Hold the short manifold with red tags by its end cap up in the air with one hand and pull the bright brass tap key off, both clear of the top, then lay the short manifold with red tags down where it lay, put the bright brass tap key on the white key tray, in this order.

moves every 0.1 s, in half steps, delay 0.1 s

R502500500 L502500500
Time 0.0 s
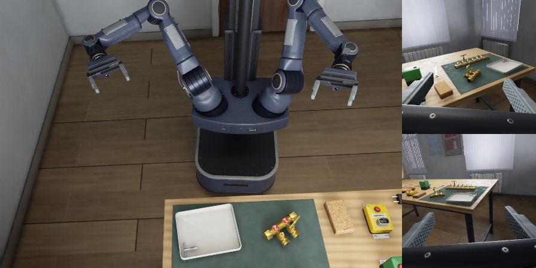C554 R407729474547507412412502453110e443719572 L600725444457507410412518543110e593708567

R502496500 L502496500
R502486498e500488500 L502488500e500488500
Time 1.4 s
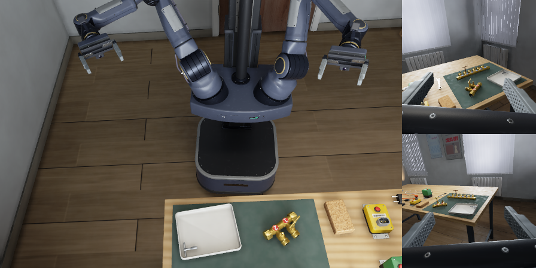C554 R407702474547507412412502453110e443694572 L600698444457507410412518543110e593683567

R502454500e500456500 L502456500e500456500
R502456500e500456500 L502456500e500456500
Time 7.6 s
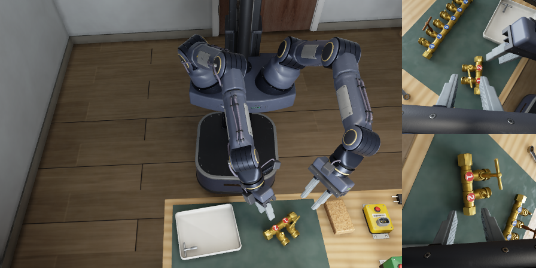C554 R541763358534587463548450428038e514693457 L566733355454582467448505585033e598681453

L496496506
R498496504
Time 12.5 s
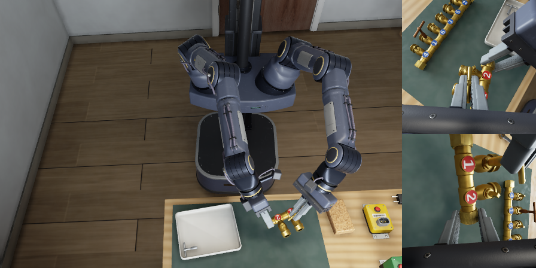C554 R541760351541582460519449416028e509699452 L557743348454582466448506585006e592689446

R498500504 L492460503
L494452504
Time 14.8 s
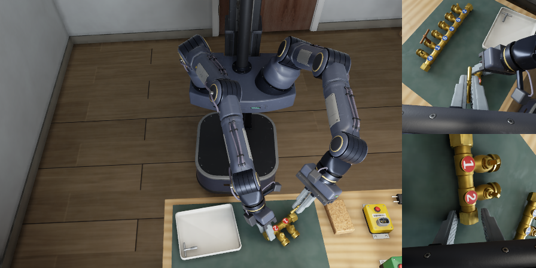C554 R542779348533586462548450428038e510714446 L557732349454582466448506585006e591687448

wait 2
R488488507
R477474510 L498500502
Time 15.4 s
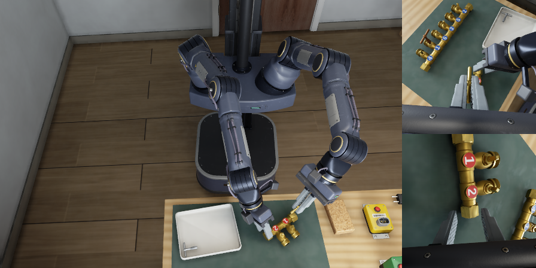C554 R537775349533586462548450428038e509708448 L556733349454582466447506585006e591687448

R417464510e466460504 L440528502496488504500
R400468509e454462501 L416540502494482506500
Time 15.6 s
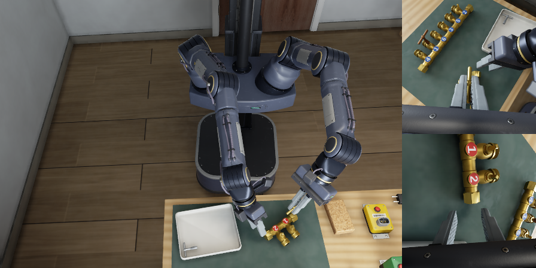C554 R532772349533586462548450428038e508706448 L553735349454581464445506583006e590686448

R392472508e446468500 L402546503495480508500
R388470508e444474500 L398548505495478508500
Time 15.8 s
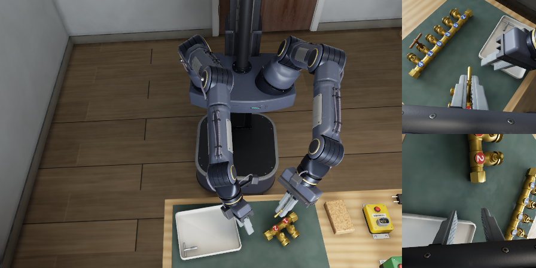C554 R521769350533586462548450428038e503701449 L543739349455580460439506579006e587684449

R386470510 L398550503495478508500
R386470510 L398550503495476508500
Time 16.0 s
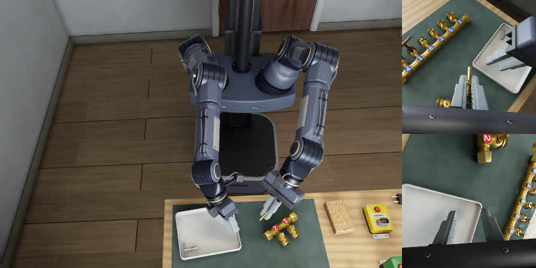C554 R510766350533586462548450428038e498698449 L533745349456578455433505574006e582683450

R386470508 L398552503495476510500
R390472508 L400550503495478510500
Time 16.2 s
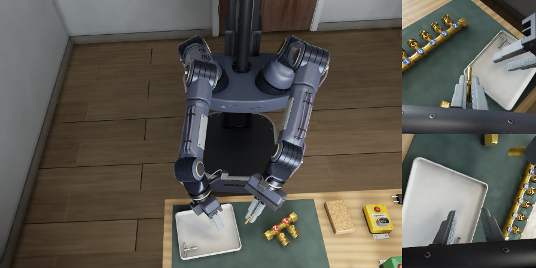C554 R495763351533586462548450428038e488694449 L519751349458575449425503566006e572685450

R396472508 L402550503495478508500
R408476507 L408552503495480508500
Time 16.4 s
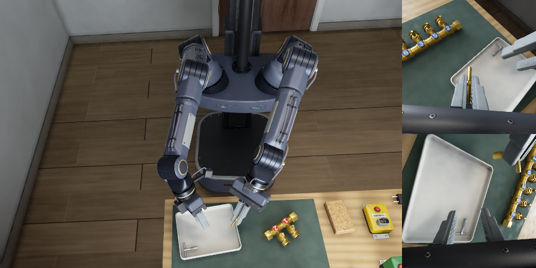C554 R486761352533586462548450428038e485694449 L512756349459573445421502562006e567686450

R434482507 L426558503494484506500e418544504
R464490505 L452562503496488504500e430544503
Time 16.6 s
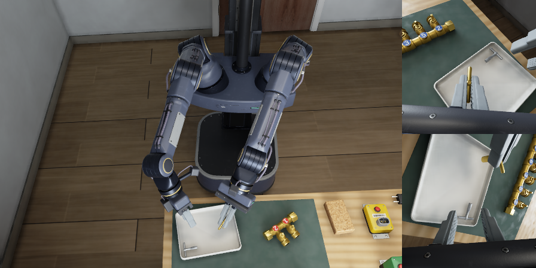C554 R476758352533586462548450428038e477694449 L500763349461571441417501555006e554692450

R490494503 L478554504e456536499
L494548502e475530494
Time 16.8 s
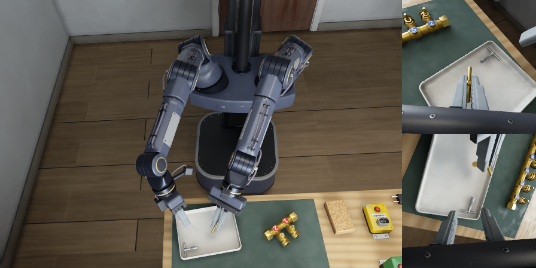C554 R474758352534586462548450428038e477695449 L498768349462570439415500553006e551694451

L502532502
L502516502
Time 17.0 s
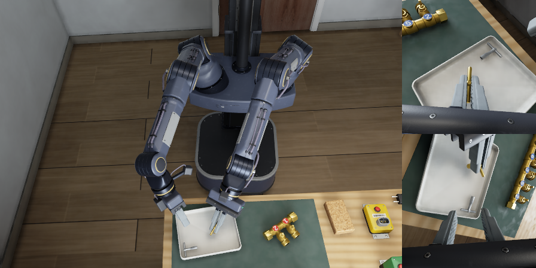C554 R474758352533586462548450428038e476695449 L497773349462570439415500553006e548696450

L502504502
hold
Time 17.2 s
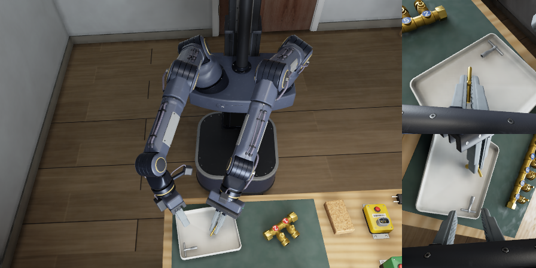C554 R474758352533586462548450428038e476694449 L497774349462570439415500553006e547697450

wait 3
R504500502
hold
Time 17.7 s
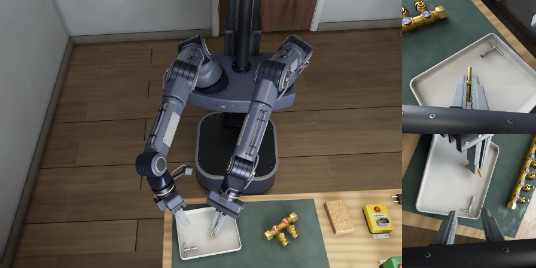C554 R474758352533586462548450428038e476695449 L497774349462570439415500553006e548697450

hold
hold
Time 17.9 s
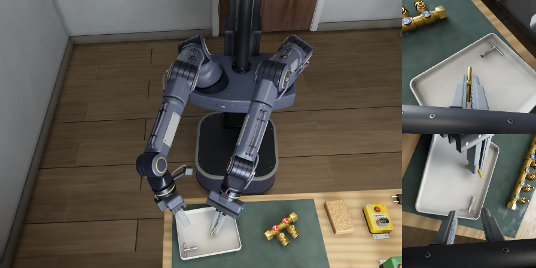C554 R475758352533586462548450428038e477695449 L497774349462569439415500553006e548697450

L502502502500500500522
hold
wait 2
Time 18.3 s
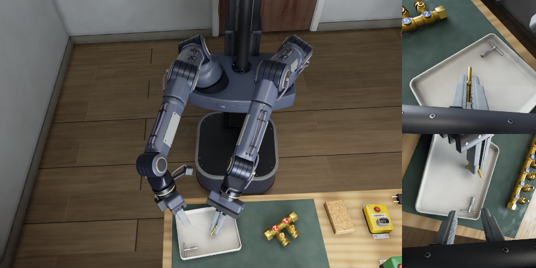C554 R475758352533586462548450428038e477695449 L497774349462569439415500553006e548697450

hold
L502498502
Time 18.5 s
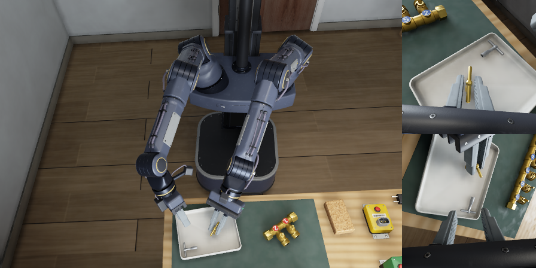C554 R474758352533586462548450428038e477695449 L497774349462570439415500553023e548698450

L502494504
L505484508
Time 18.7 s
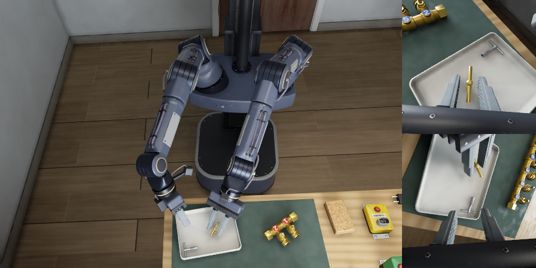C554 R474758352533586462548450428038e477695449 L497774349462570439415500553028e548698449

L509472513
L516448523
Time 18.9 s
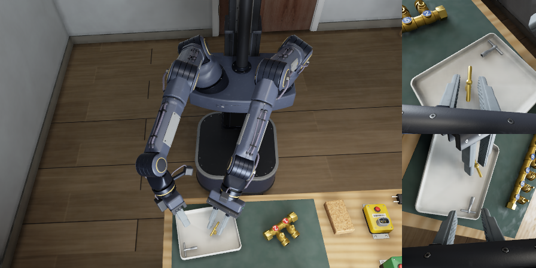C554 R474758352533586462548450428038e477695449 L498773350462570439415500553028e548697450

L520428533
L523414538
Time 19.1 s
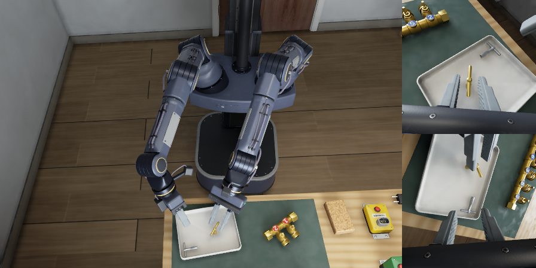C554 R474758352533586462548450428038e477695449 L500767352462569439415500553028e549692452

L525418538
L518436529
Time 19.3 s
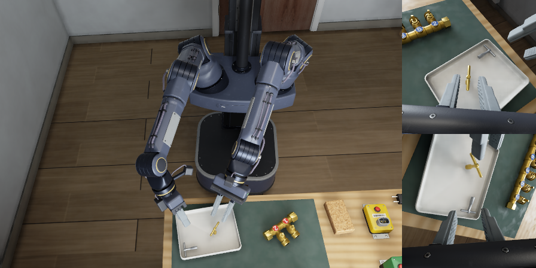C554 R474758352533586462548450428038e477695449 L502758356462569439415500553028e551685456

L513460519
L507484510
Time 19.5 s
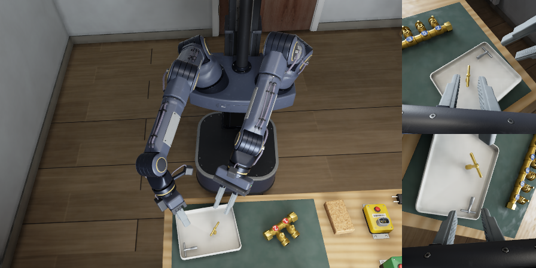C554 R475758352533586462548450428038e477695449 L503753359462569439415500553028e553679460

L502492504
hold
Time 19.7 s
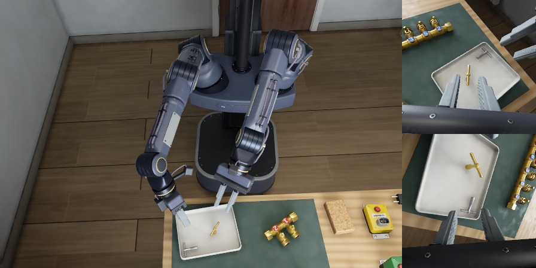C554 R474758352533586462548450428038e477695449 L504751360462570439415500553028e554678462

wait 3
L504498502
hold
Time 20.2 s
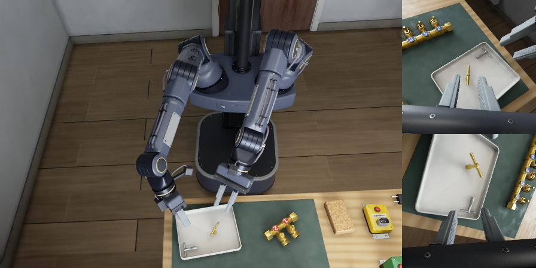C554 R475758352533586462548450428038e477695449 L504751359462570439415500553028e554678462

L504498502
hold
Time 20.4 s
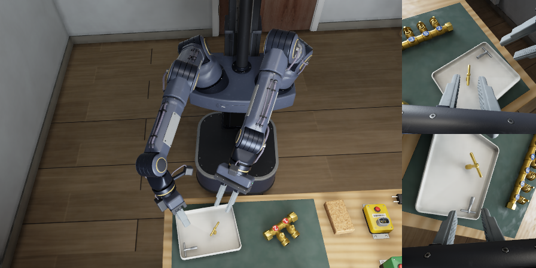C554 R474758352533586462548450428038e477695449 L504751359462570439415500553028e554677462

hold
hold
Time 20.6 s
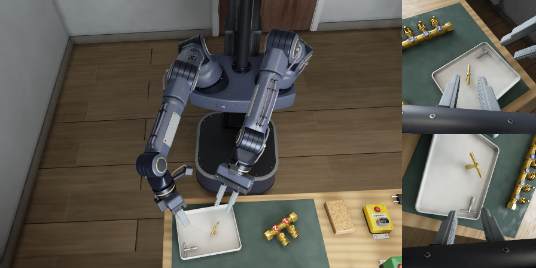C554 R474758352533586462548450428038e477695449 L504751359462570439415500553028e554677462

hold
hold
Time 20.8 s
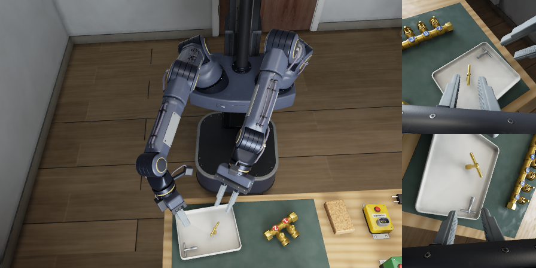C554 R474758352533586462548450428038e477695449 L504751359462570439415500553028e554677462

hold
hold
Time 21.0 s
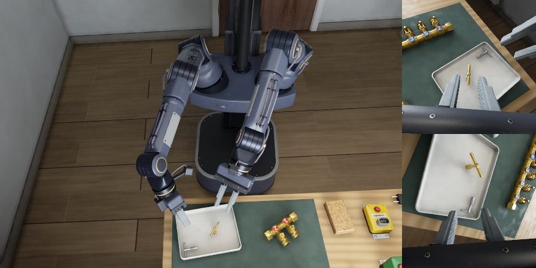C554 R474758352533586462548450428038e477695449 L504751359462570439415500553028e554677462

hold
hold
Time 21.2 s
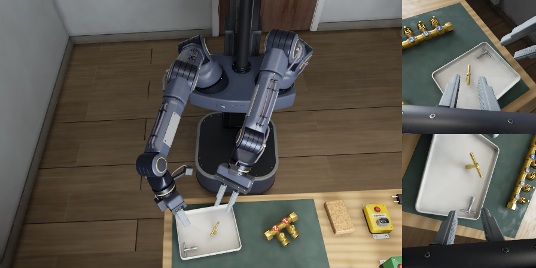C554 R474758352533586462548450428038e477695449 L504751359462570439415500553028e554677462

done
